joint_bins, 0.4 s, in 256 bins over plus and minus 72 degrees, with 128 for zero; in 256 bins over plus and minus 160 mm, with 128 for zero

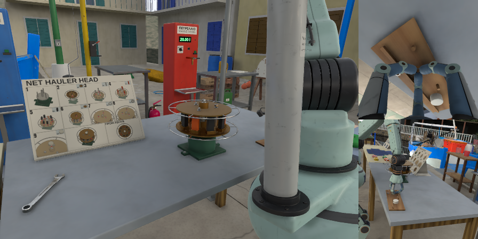R joints 51 37 116 15 23 2, 251 -343 18, -1 1 -100, 39 -92 -1, 8, tips 0 -13 132, 10 6 132, -9 5 132. Torso joints 275. Base. Camera -271 539 403, 78 -54 -31, -56 -83 2

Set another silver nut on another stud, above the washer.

127 111 131 123 141 137 0 128 128 128 128 128 128 128 128 128 128 128 128 128
